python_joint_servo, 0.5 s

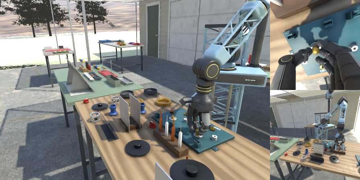R joints -24 45 -46 114 48 42 102, 648 -118 911, 1 -1 -100, -89 -45 0, 19, tips 0 -20 175, 30 13 176, 0 22 178, -30 13 176. Torso joints 533. Base. Camera 1430 -121 1362, -88 -34 -33, -36 93 -3
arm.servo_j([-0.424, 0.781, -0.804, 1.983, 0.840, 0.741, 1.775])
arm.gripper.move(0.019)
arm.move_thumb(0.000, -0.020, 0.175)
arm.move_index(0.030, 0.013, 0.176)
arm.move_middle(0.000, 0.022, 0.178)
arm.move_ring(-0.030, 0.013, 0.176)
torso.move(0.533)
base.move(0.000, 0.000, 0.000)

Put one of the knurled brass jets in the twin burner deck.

arm.servo_j([-0.531, 0.889, -0.974, 1.974, 0.993, 0.860, 2.542])
arm.gripper.move(0.004)
arm.move_thumb(0.000, -0.016, 0.174)
arm.move_index(0.030, 0.014, 0.176)
arm.move_middle(0.000, 0.017, 0.177)
